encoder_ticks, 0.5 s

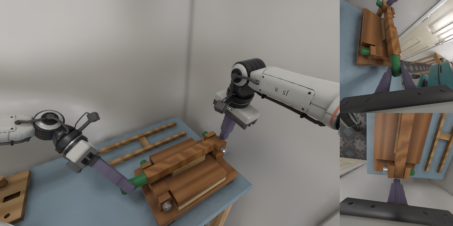R joints 99 -11 -106 38 -75 76 -100, 612 63 142, 18 7 -98, 52 84 16, 0. L joints 60 101 -82 123 -38 54 -27, 306 253 125, 10 -79 -60, -38 -59 71, 32. Torso joints 361. Base. Camera 148 41 528, 73 38 -56, 47 -89 0
3178,1920,838,2478,1193,2915,910,0,2734,3202,1118,3447,1614,2659,1742,32,361,0,0,2048

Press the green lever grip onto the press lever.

3190,1927,843,2487,1197,2924,911,0,2739,3223,1127,3437,1629,2689,1733,47,361,0,0,2048
